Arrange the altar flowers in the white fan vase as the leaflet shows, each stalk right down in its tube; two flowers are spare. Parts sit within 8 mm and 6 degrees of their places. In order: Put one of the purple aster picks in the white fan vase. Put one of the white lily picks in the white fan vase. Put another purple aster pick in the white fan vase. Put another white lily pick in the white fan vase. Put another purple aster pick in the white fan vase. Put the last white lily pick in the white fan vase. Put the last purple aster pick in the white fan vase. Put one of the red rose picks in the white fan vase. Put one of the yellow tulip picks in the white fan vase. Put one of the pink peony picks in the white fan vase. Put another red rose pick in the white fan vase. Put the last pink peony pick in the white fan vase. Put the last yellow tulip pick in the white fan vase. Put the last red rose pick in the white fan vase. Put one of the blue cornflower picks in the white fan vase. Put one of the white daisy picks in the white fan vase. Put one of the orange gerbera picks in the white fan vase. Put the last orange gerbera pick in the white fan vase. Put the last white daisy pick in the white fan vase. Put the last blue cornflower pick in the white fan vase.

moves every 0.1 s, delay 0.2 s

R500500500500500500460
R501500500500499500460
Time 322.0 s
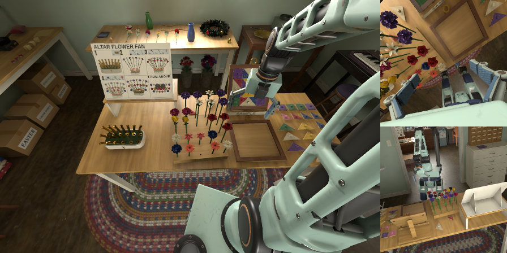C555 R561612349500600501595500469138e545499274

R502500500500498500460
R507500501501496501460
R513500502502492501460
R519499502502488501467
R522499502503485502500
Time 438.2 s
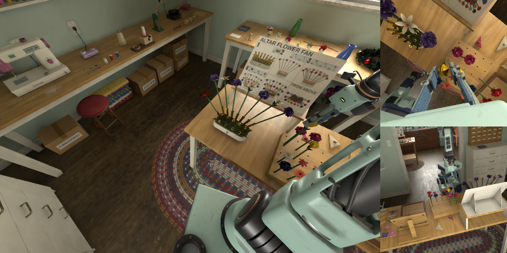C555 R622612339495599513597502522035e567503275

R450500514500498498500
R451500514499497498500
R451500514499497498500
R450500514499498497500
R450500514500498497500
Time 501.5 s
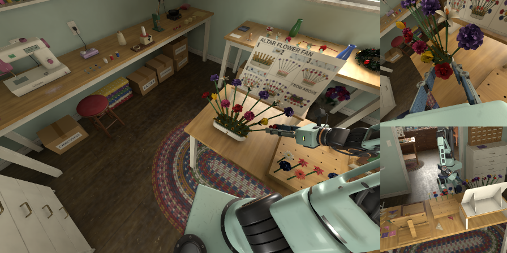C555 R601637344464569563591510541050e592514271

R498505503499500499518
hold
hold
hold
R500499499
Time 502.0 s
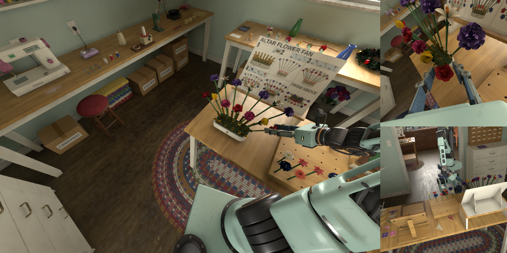C555 R601638344464570562591510541066e592514270

hold
hold
R501497498
R502494496
R505487491
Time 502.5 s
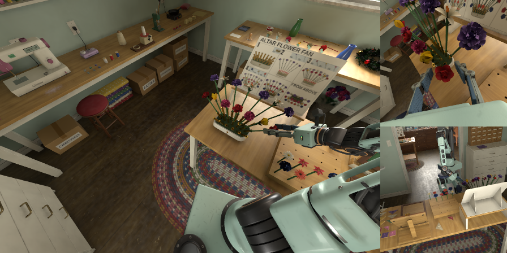C555 R600638344465570562591510541068e592514270

R509481486499501500500
R512481481496501499500
R513488478493502498504
R514499476490503496500
R515509476487504495500
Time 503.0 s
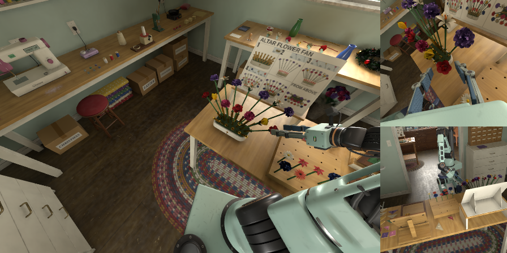C555 R606630336467574559592510538068e584508266

R516512484486504495500
R520511494485504494500
R524509505485504493500
R525507514485504493500
R526506520485504494500
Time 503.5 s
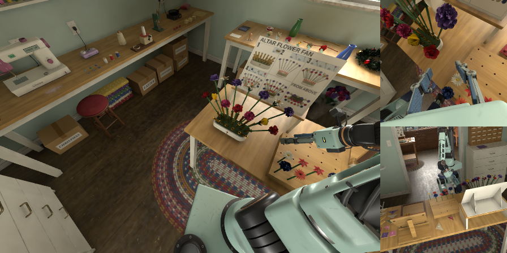C555 R616635330480590540596509528072e580507271

R525506520486505494500
R521508517489504494500
R515509513492503495500
R509509507495502497500
R504508503
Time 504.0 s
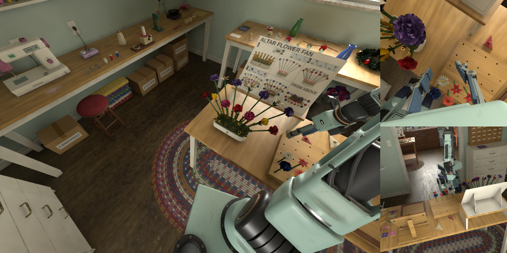C555 R628638339491598519598505519072e580513286

R501505500499500499500
R500502500
R499501500500500500500
hold
R500500500
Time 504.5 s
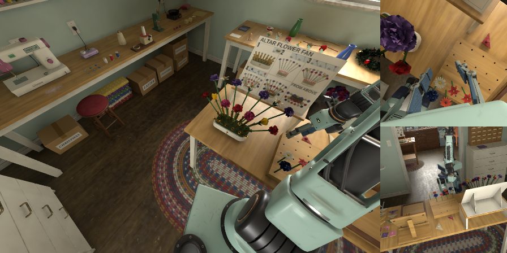C555 R629641340493598516598504518072e581515289

hold
hold
B492501500
B477502500
B462504501
B451505501
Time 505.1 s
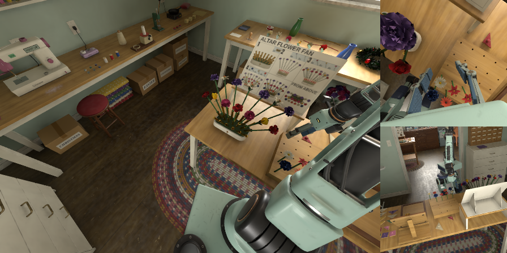C556 R629641339493598516598504519072e580515288

B447505501
B448505501
B455505501
B468504501
B484501500
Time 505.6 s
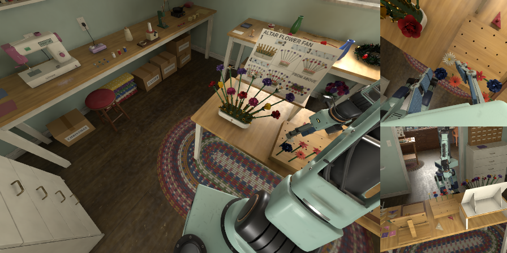C555 R629641340493598517598504518072e581515289

hold
hold
hold
hold
hold
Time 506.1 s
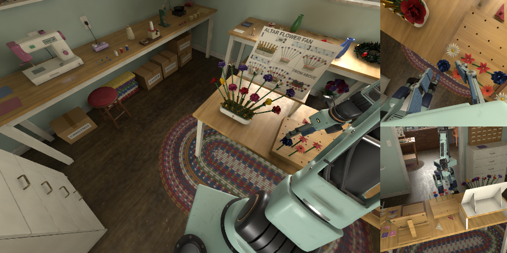C555 R629641340493598517598504519072e581515289

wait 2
R499503500
R499507500
R498514499
R498521499
R498524500
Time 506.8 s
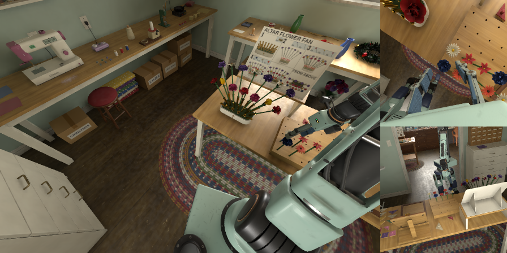C555 R629643340493598517598504519072e582516290

R499524500
R499520500
R499515500
R499509500
R499505500
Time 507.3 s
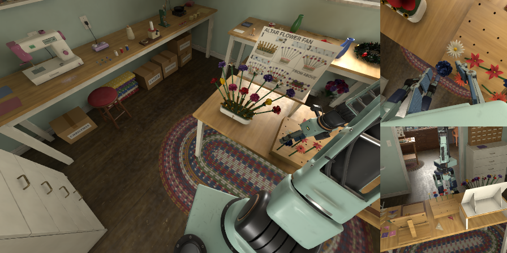C555 R628655339493598516598504519072e587521293

hold
R500500500
R500500500500500500472
hold
hold
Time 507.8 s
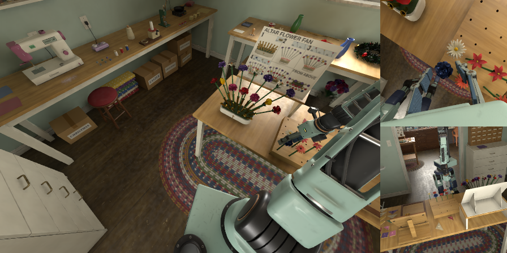C555 R628657339493598517598504518072e587522293

hold
hold
hold
hold
R500500500500500500493
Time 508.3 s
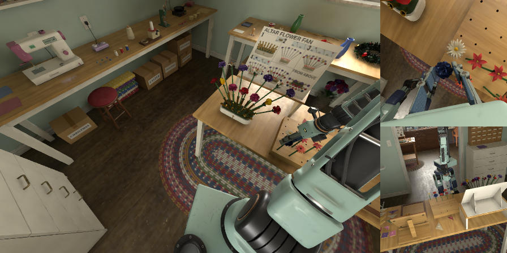C555 R628657339493598516598504518050e587522293

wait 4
R500498500
R500495500
R501487500
R501478500
R502467500
R501459500
R497457503500500499500
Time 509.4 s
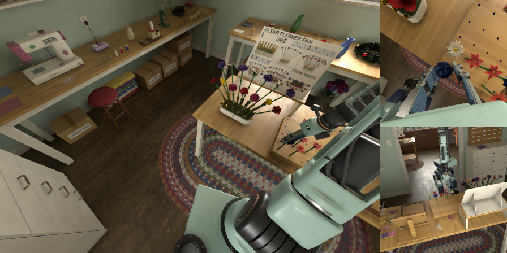C555 R628650339493598517598504518050e583517290

R491461508500501498500
R479473515500501496500
R469485522500500493500
R461494528500500491500
R457498530500501491500
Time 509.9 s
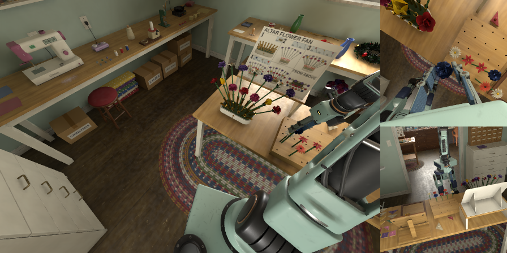C555 R622630344498598517598499517050e569508285

R456500530500501491500
R457501531500500491500
R457501531500500490500
R456502531501501490500e461504516
R456502531501501491500
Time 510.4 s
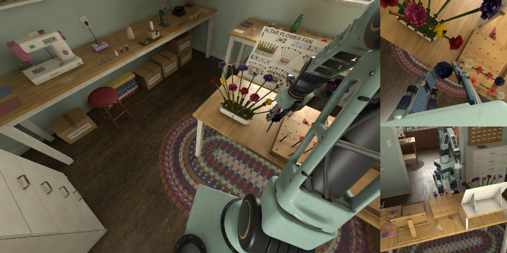C555 R598629361516597517597481517050e551506291

R455502532501501491500
R456503531500501490500
R456503531501501490500
R457504532501500490500
R457504532501500490500
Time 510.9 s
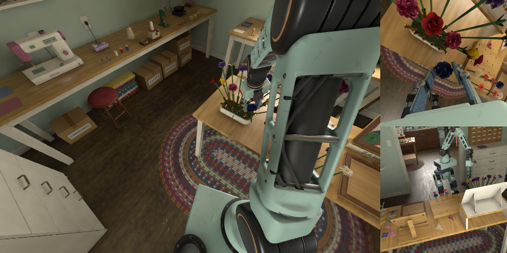C555 R573631378533593517592464515050e528513300

R457505531501501490500
R457505531501501490500
R457505532501500490500
R457506532501500491500
R458507532501500491500
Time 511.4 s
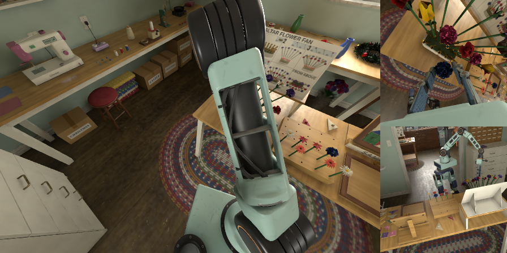C555 R549633396551584518584447513050e507529310

R458507533501500490500
R461508532501500490500
R466510529501500492500
R479512522501500494500
R492514515501499496500
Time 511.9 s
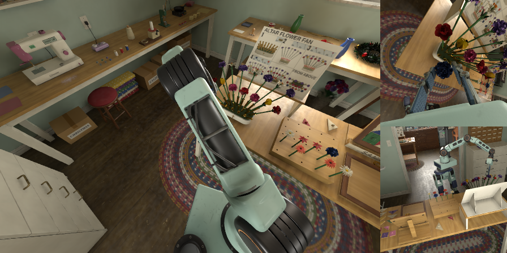C555 R526637413565574517573432512050e496557321

R502512509501499498500
R506508504
R505504501
R502502500500500500500
hold
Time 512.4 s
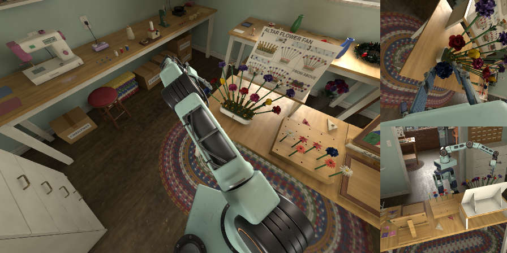C555 R524643419569570518569428511050e496566325

hold
hold
R500501500
R501502501
R502505502
R504507502
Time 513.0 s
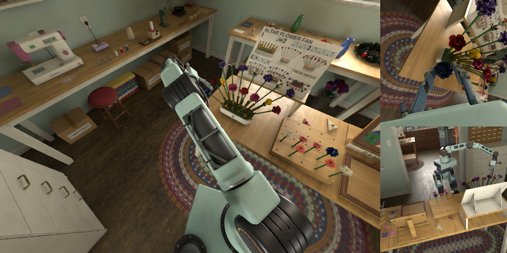C555 R524643419569570518569428511050e496567325

R506508502500500501500
R509508501
R511510500
R513512500
R514514500
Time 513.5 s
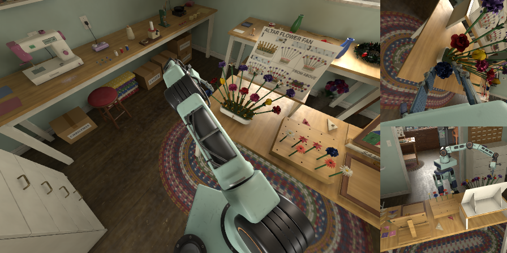C555 R527647420569570518569429511050e497569326

R513513500
R511511500
R508508500
R505505500
R504504500
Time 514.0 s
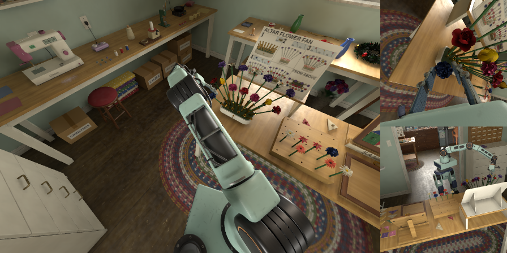C555 R534654420569570518570429511050e499570328

hold
hold
R504504500500500500518
hold
hold
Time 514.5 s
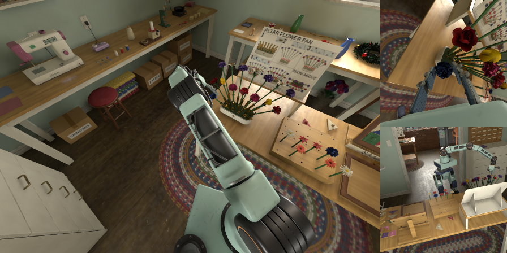C555 R534654420569570518569429511050e499570328

hold
hold
hold
hold
hold
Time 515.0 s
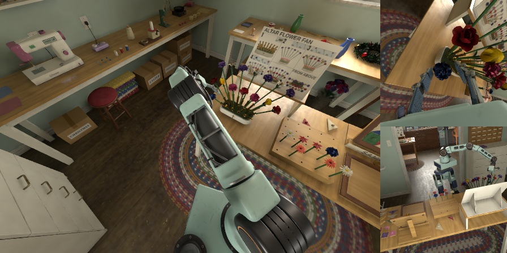C555 R535655420569570518569429511068e499570328

R497497500
R494494500
R486486500
R479479498
R477472495499500501500
R483469491499499502504
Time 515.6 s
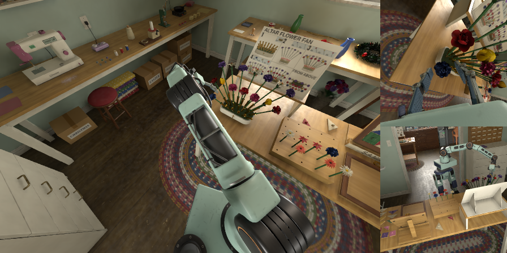C555 R529649419569570518569429511069e497568326

R501471483499499504500e494459482
R516474475499498506500
R527475469499497508500
R532477466498497509500
R534478465498498508500
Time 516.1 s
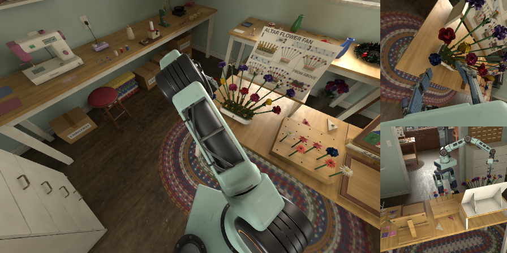C555 R532634409561576520575436515073e497543316

R534479466498498508500
R534478466498497508500
R535478466498497508500
R534478466498498508500
R534479467497498508500
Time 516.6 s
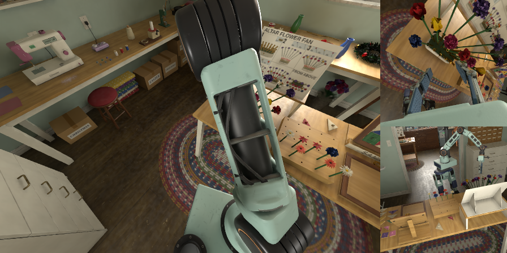C555 R551622390547586522583449521072e513516300

R535481468497497509500
R536485470498497509500
R539494474498498508500
R542504479498498508500
R544513484498497508500
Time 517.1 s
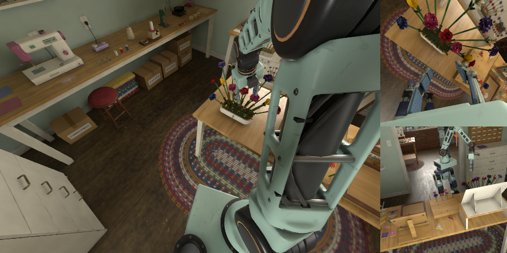C555 R571613373531593521589464528072e533503285

R547517486498497508500
R548520486498497509500
R546520487499496509500
R547520487499496508500
R547519487499497508500
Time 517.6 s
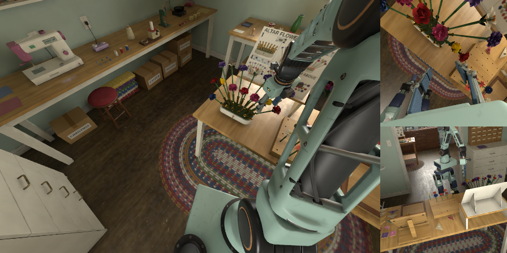C555 R597623365514597519592480534073e550505289

R547519486499497508500e537516514
R547519486499497508500
R546520487499497508500
R545520487499497508500
R539520489500497507500
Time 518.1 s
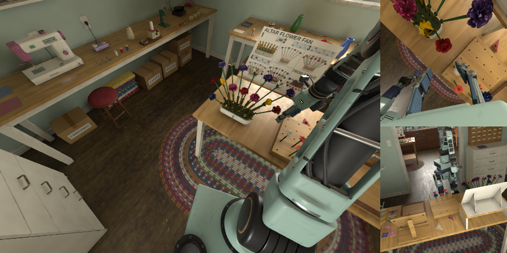C555 R620632358499599517592494540073e567512295

R531519491500498505500
R519515494500499503500
R508511498
R502506500
R501503500
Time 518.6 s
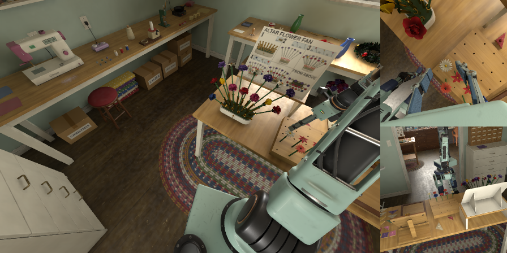C555 R637643353488598515590504544073e587526299

hold
hold
hold
R500502500
R500507500
R500515499
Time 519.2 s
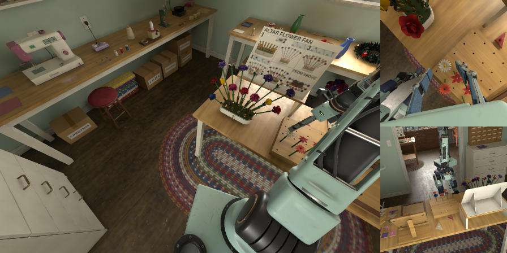C555 R638644353489598516590504543072e587526299

R501521499
R500524499
R499524499
R499520499
R500515500
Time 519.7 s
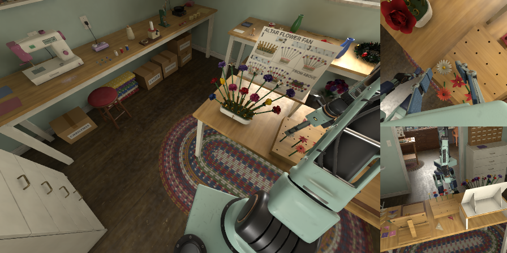C555 R637655353488598516590504543072e591531301

R500510500
R500505500
hold
hold
R500500500500500500472
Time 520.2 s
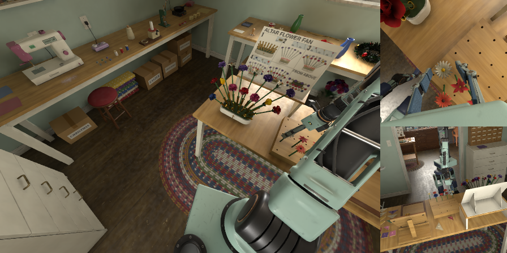C555 R637660353488598516590504543073e592533302

hold
hold
hold
hold
hold
hold
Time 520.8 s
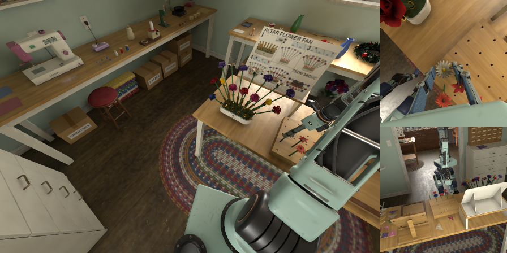C555 R637660353488598516590504543052e592533302

R500500500500500500492
hold
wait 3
R500498500
R500495500
R501487500
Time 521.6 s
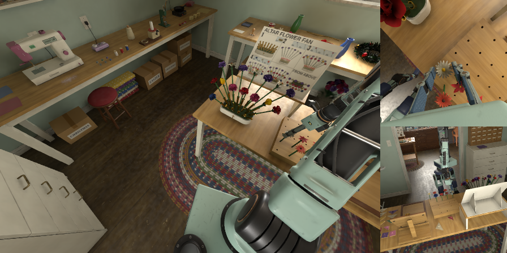C555 R637660353488598516590504543051e592533302

R501478500e491491499
R502468500e488486496
R501460500
R497457500
R489461500499500500500
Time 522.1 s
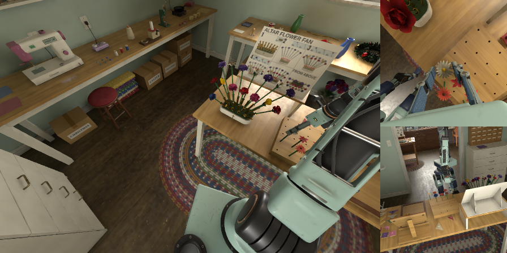C555 R638648353489598516590503543051e587526299

R476473502499501499500
R463485503500501498500
R454494504501500498500
R448498504501501498500
R448499505500501497500
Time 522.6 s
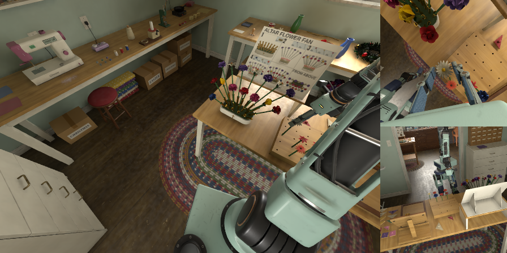C555 R625632354492598516591501542051e574514294

R448499508500501496500
R451499514501501495500
R453499520502500493500
R456499525503500491500
R457499528503501490500
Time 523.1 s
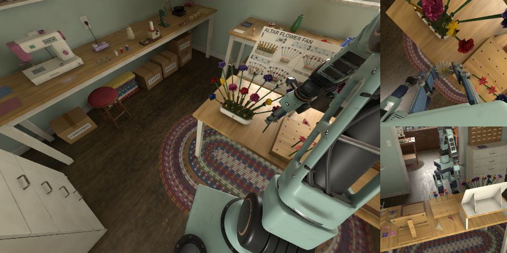C555 R597632359500598519591492540051e557507290

R457499530503501489500
R457500532504501489500e454505512
R457500532504501489500
R457501531504501489500
R457502531504501488500
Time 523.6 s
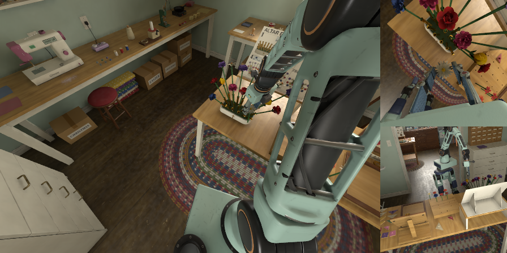C555 R573631375519595525588472538051e534509296

R457502532504500488500
R457502532504500488500
R458503532504501489500
R462505531504501489500
R466508529504500490500
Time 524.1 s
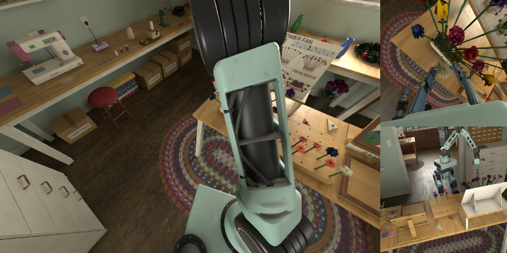C555 R549632392540587530580451534051e506522302

R477512523503500493500
R491513516502500495500
R501512510
R504510505
R503506502
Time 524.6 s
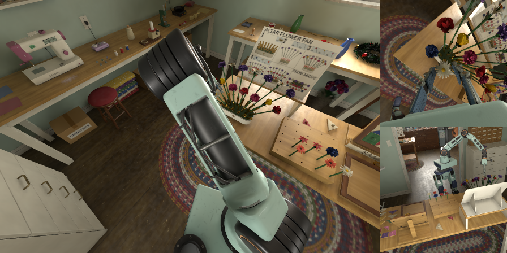C555 R536637404552579533573439531051e493536307

R502502500
hold
hold
hold
R501501500
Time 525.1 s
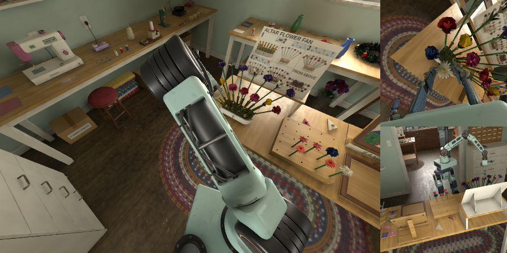C555 R538640406552578534573439531051e493538309

R502503500
R504506501500501499500
R506507502
R507508502
R507510501
R508512502
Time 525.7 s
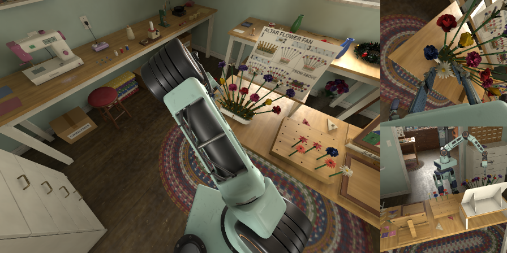C555 R540642406553578533572438530051e493540310

R510513503
R512514504
R511515504
R509512503500500500500
R507510502
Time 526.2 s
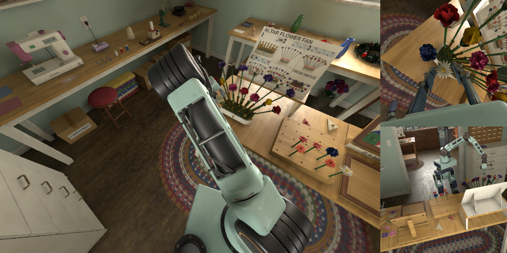C555 R545650408553578533573438530051e495545315

R505506501
R503504501
R503504501
hold
hold
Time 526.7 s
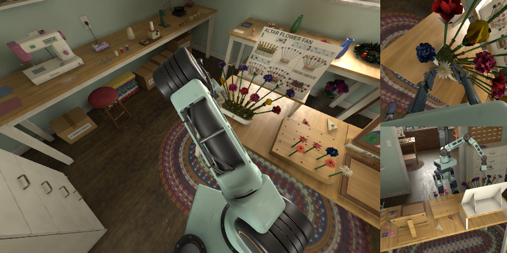C555 R547653409553578533572438530051e496546317

R504504501500500500519
hold
hold
hold
hold
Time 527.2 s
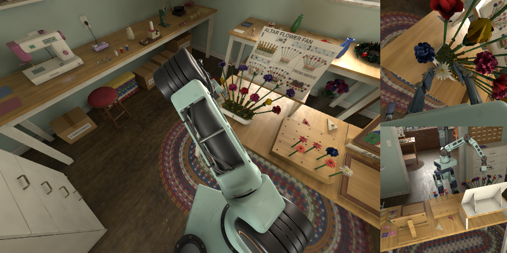C555 R548654409553578533572438530071e496547317

hold
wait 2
R498497499
R495494498
R490486495
R488479490500501501500
